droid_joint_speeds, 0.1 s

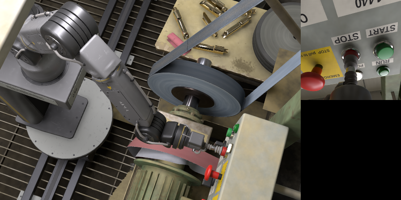R joints 12 32 -6 111 -21 -56 16, 681 -133 1109, 100 0 0, 0 100 0, 40. Torso joints 516. Camera 581 -395 2164, -11 30 -95, 94 33 -1

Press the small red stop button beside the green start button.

[0.10, -0.41, -0.06, 0.78, -0.11, -0.39, -0.08, 0.00, 0.000]
